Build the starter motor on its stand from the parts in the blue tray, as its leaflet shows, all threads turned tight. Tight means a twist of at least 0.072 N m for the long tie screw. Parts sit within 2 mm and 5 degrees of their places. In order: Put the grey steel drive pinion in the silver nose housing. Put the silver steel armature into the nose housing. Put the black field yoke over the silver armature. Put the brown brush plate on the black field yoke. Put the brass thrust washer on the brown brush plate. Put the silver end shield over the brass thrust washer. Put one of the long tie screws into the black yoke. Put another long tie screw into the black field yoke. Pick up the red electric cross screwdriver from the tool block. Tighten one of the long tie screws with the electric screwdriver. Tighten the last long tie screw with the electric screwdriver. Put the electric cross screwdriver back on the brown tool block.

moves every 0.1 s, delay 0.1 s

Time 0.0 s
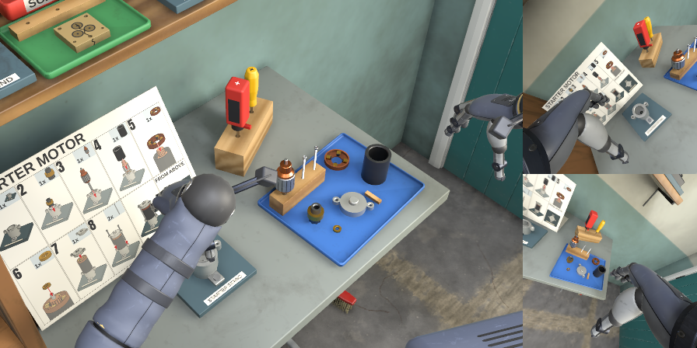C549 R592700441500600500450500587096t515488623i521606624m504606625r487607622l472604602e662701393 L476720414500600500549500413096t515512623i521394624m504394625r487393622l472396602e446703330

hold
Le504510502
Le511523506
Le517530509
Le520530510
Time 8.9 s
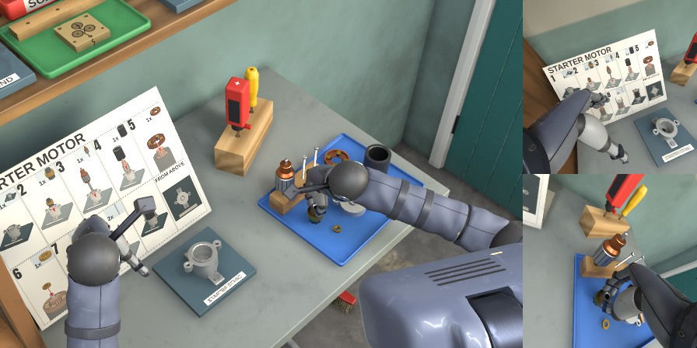C549 R533772468500600500476500597015t515531624i524561625m506561625r490540565l479539559e614735416 L445733412528592527569500427096t515512623i521394624m504394625r487393622l472396602e446745324

Rr500500497l501500497
Ri499495499
Rr500500497
Rr500500497l500500498
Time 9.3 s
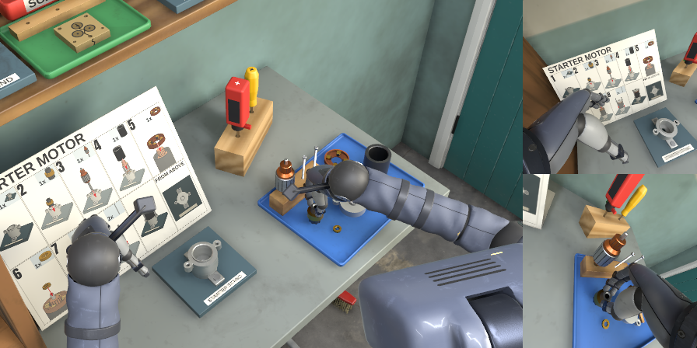C549 R533772468500600500476500597015t515532624i524562626m506561625r490540561l479539555e614735416 L445733412528592527569500427096t515512623i521394624m504394625r487393622l472396602e446745324

R500493500l500500498
R499482499m500496498r500501497l500501498
R495470497500498500500t500509497i499494498
R489461493500496500500l500501499
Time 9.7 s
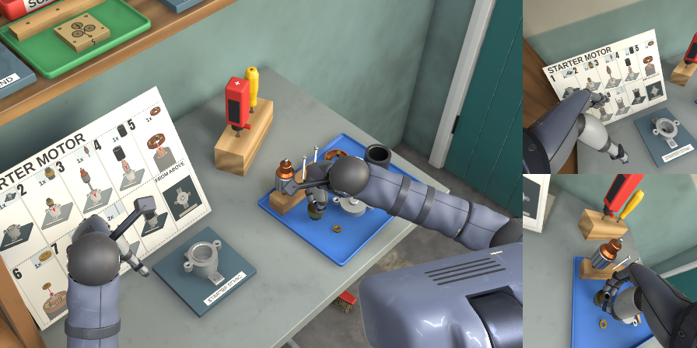C549 R532767468500600500476500597015t515532624i524562626m506561625r491540558l479540552e614734417 L445733412528592527569500427096t515512623i521394624m504394625r487393622l472396602e446745324

R479462487500493500500t501511497r499501499l500501499
R469470481500489500500
R461482477500486500500r499501499l500501499e474494507
R456491475500485500500m500495498r500502499e472496505
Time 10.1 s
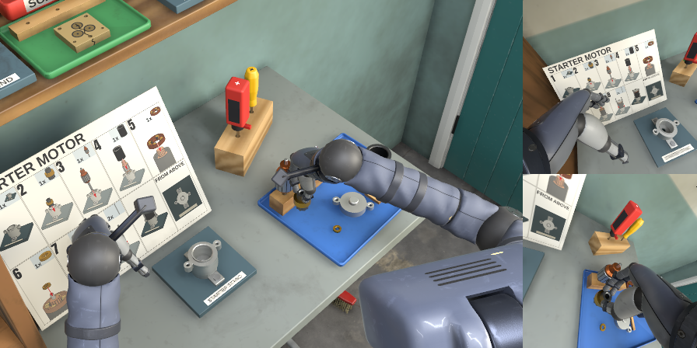C549 R522753462500600500464500593014t515532624i524561626m506561625r490541557l479541551e608730420 L445733412528592527569500427096t515512623i521394624m504394625r487393622l472396602e446745324

R455497474500484500500e470499502
R454499473500484500500e470500500
R455500473500484501500
R455499473501484501500
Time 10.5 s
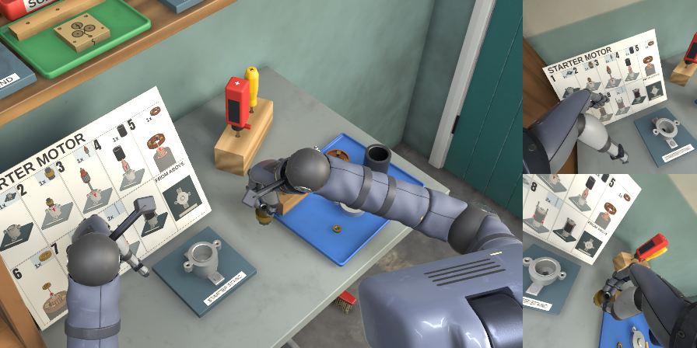C549 R503752450500600500443500582014t515532624i524561626m506561625r490543556l478541551e595729421 L445733412528592527569500427096t515512623i521394624m504394625r487393622l472396602e446745324

R455499473501484501500
R455499473500484501500
R459500475500486500500
R466503479500488500500
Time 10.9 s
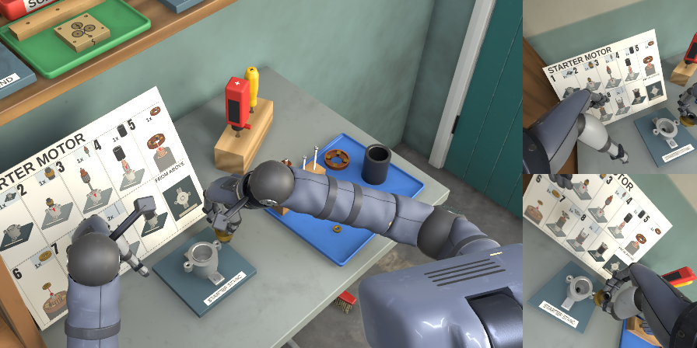C549 R484752439500600501425499567014t515532624i524561626m506561625r490543556l478541551e581729420 L444733412528592527569500427096t515512623i521394624m504394625r487393622l472396602e446745324

R477507486500492501500
R490512494500496501500
R499511499
R502506501
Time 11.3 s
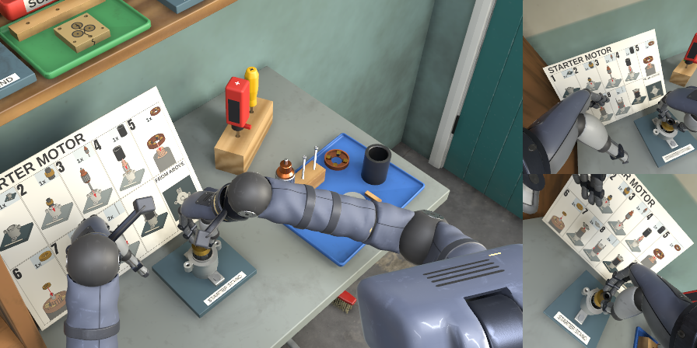C549 R475756434500600501419499559014t515532624i524561626m506561625r490543556l478541551e573729417 L444733412529592527569500427096t515512623i521394624m504394625r487393622l472396602e446745324

hold
hold
hold
hold
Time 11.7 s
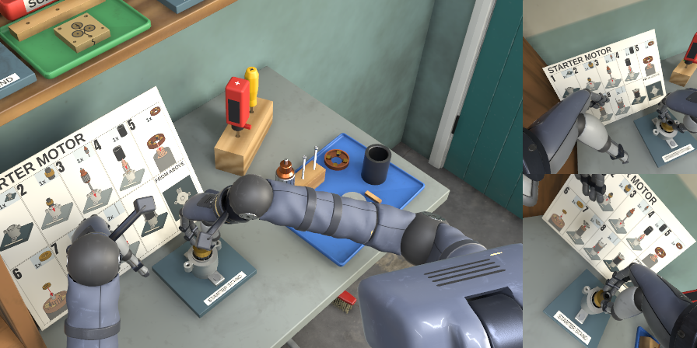C549 R475757434499600501419499559014t515532624i524561626m506561625r490543556l478541551e574730417 L444733412529592527569500427096t515512623i521394624m504394625r487393622l472396602e446745324

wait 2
R500501500499500501500
R500503501498500502500
R501505501
R501506501
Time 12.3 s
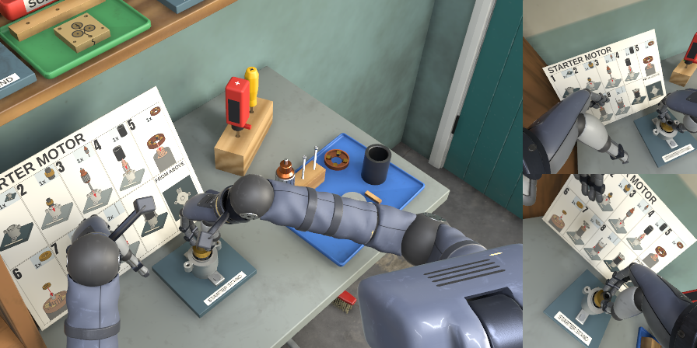C549 R475758435498600499419499559014t515532624i524561626m506561625r490543556l478541551e574731417 L444733412529592527569500427096t515512623i521394624m504394625r487393622l472396602e446745324

R500508500
R500510499e502502500
R500512500t500511497i499494498m500497499e503502499
R500513502
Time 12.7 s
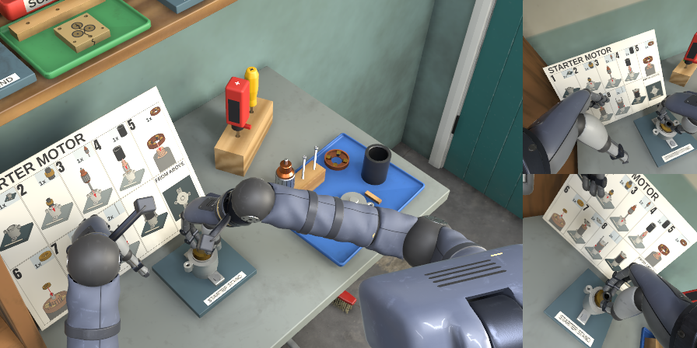C549 R475760434497600499419498559015t516531625i524561625m506560624r490543556l478541551e575732416 L445733412528592527569500427096t515512623i521394624m504394625r487393622l472396602e446745324

R500508501
hold
hold
hold
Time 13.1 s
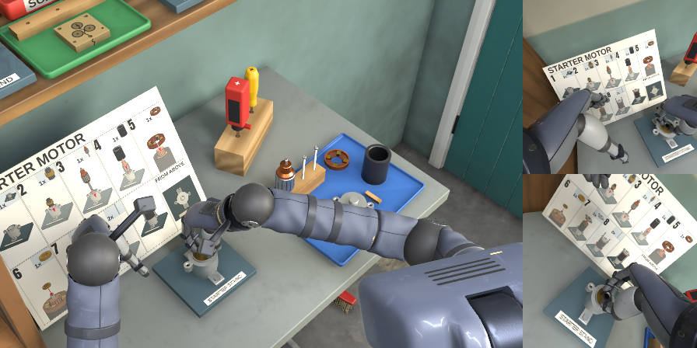C549 R475764435497600499419498559014t515532624i524561625m506561625r490543556l478541551e575733416 L445733412529592527569500427096t515512623i521394624m504394625r487393622l472396602e446745324

hold
Rt500505499i500497499m500498499
Rt500501500i500500501m500500501
Rt500498500i500502500m500502500
Rt500497500i500503500m500503500
Rt500495500i500505500m500504500
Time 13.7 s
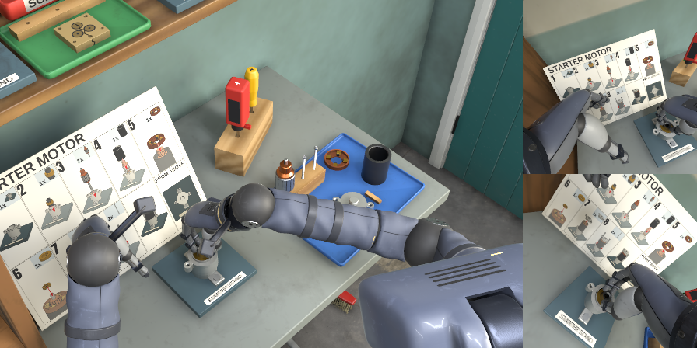C549 R476763435497600499419498559015t515532624i524562626m506562625r490543556l478541551e575733416 L445733412528592527569500427096t515512623i521394624m504394625r487393622l472396602e446745324

Rt500490500i500509500m500509500r500499502l500499501
Rt500483501i500515500m500515501r500497503l501497503
Rt500481501i500516500m500517501r500498506l500498505
Ri500508499m500507500r500499504
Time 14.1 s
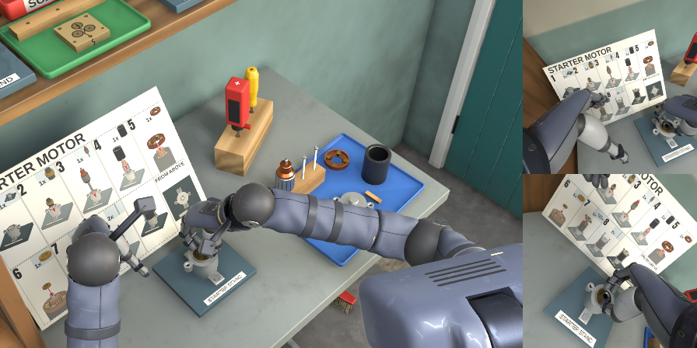C549 R476763435497600499419499559029t515527624i524570625m506571625r490542558l478540552e575733416 L445733412528592527569500427096t515512623i521394624m504394625r487393622l472396602e446745324

Rt500498500i500501500m500499500r500500503l500500503
Rt500503500i500497500r500500502l500501503
Rt500505500r500500502
R500494500r500500502l501500502
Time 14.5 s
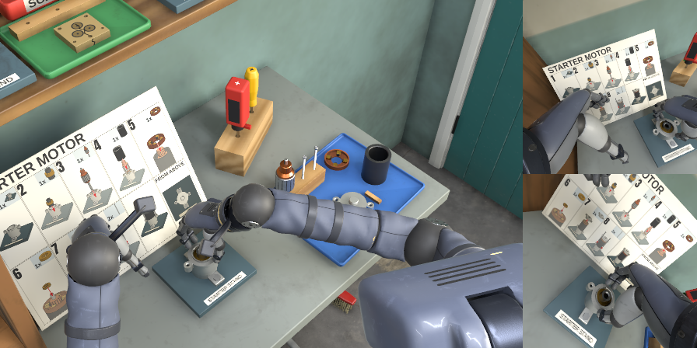C549 R476764435498600499419499559047t515515625i524577625m506576625r490540562l478539557e576733416 L445733412529592527569500427096t515512623i521394624m504394625r487393622l472396602e446745324

R500484501r500500502
R505476506500502500500r500500502l501500501
R514473515500505500500r500500502l500500501
R524475524500507500500
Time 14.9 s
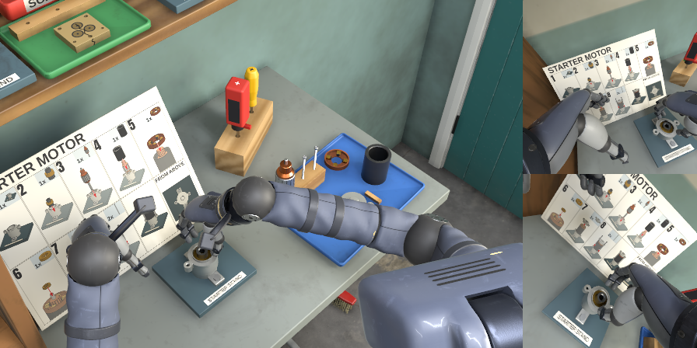C549 R476758436497600499420499560042t515518625i524576625m506575625r490540565l479539559e575731417 L444733412529592527569500427096t515512623i521394624m504394625r487393622l472396602e446745324

R530479531500509499500
R533482535500510499500
R533482536500510499500
R533482535500510499500e520487510
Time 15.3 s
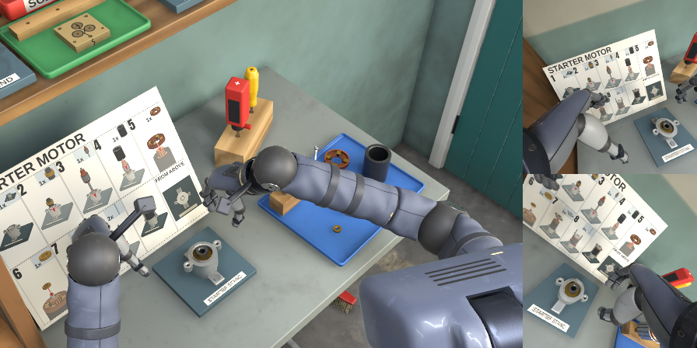C549 R488749448498600499428499569042t515518625i524576625m506575625r490540566l478539559e582727421 L445733412529592527569500427096t515512623i521394624m504394625r487393622l472396602e446745324

R532482534500511499500e519486509
R533483535500511499500
R533483535500510499500
R532485534500510499500
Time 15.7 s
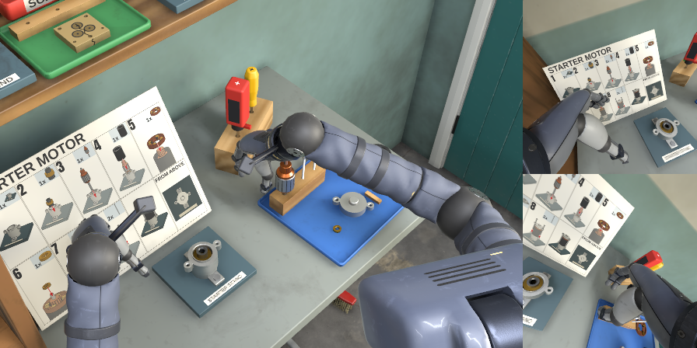C549 R502741463499600499440500580042t515518625i524576625m506575625r490540566l478539559e591722425 L445733412529592527569500427096t515512623i521394624m504394625r487393622l472396602e446745324

R530486532501510499500
R524495525501507499500
R514507515500504500500
R506512506500502500500
